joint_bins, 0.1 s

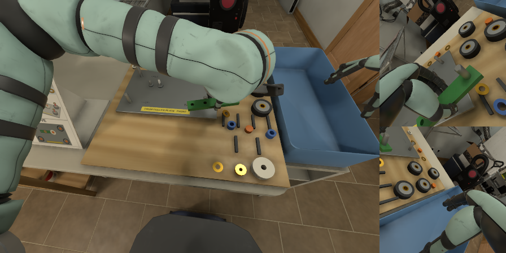R joints 65 107 -30 127 115 -70 50, 480 -291 148, 0 0 -100, 94 34 0, 81, tips 13 -10 103, 18 89 104, 3 90 105. L joints 119 37 -81 113 111 -119 155, 488 -15 92, -1 0 -100, -97 -24 1, 23, tips 13 -21 104, 17 -57 105, 3 -57 105. Torso joints 125. Base. Head 7 42. Camera 225 9 391, 51 10 -85, 12 -99 -4

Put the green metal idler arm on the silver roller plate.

128 128 128 128 128 128 128 255 128 128 128 128 128 128 128 128 128 124 137 128 124 126 129 121 27 128 128 128 128 128 128 128 128 128 128 128 128 128 128 128
